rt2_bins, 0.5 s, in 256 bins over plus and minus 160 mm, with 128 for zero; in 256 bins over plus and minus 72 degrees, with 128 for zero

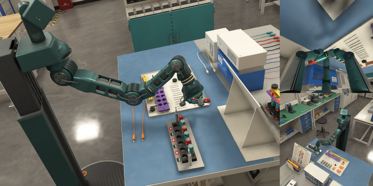R 640 -214 78, 30 23 -93, -9 97 21, 18, tips 0 -18 151, 12 7 151, -17 10 152. Base. Camera 202 -1139 880, 15 81 -57, 94 -29 -18

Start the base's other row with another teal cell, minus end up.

0 99 65 165 161 100 89 250 128 129 128 128 127 128 129 127 128 128 128 128
